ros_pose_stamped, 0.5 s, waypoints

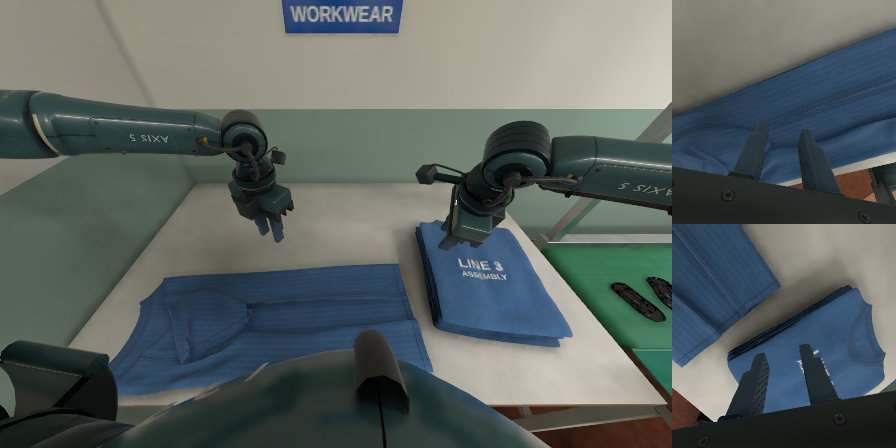R 443 -165 225, 28 0 -96, 94 -20 28, 32. L 422 195 206, 1 1 -100, -37 -93 -1, 30. Base. Head 8 44. Camera 111 11 552, 71 10 -69, 14 -99 0
right_pose: {position: {x: 0.4435, y: -0.1651, z: 0.2252}, orientation: {x: 0.766, y: 0.627, z: 0.108, w: 0.091}}
right_gripper: {position: 0.0324}
left_pose: {position: {x: 0.4219, y: 0.1950, z: 0.2055}, orientation: {x: -0.982, y: 0.190, z: -0.003, w: 0.005}}
left_gripper: {position: 0.0300}
base: {forward: 0.0000, left: 0.0000, turn_left: 0.000}
head: {pan: 0.138, tilt: 0.767}

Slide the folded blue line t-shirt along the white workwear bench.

right_pose: {position: {x: 0.3997, y: -0.1715, z: 0.1759}, orientation: {x: 0.872, y: 0.482, z: 0.077, w: 0.035}}
right_gripper: {position: 0.0372}
left_pose: {position: {x: 0.4581, y: 0.0775, z: 0.1580}, orientation: {x: -0.999, y: 0.039, z: -0.003, w: 0.001}}
left_gripper: {position: 0.0350}
base: {forward: -0.0003, left: -0.0001, turn_left: 0.000}
head: {pan: 0.140, tilt: 0.767}
